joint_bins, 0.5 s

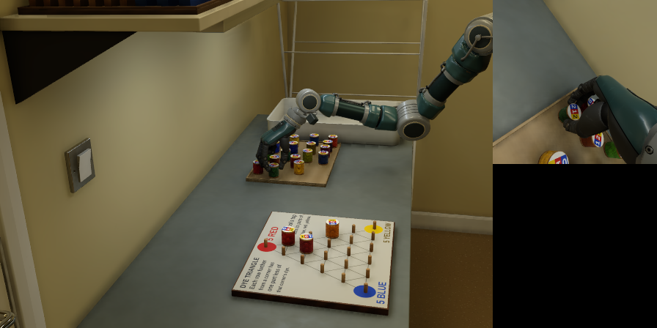R joints -2 34 47 82 34 -67 -14, 389 -644 44, 4 -3 -100, 85 -53 5, 27, tips 15 25 125, 24 66 126, 6 67 126, -10 41 66, -21 39 60. Torso joints 791. Base. Camera 1589 512 708, -64 -68 -37, -72 69 -4

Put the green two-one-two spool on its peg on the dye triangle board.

128 138 131 141 135 108 131 26 129 140 125 127 122 126 128 122 126 128 128 124 129 129 124 128 128 128 128
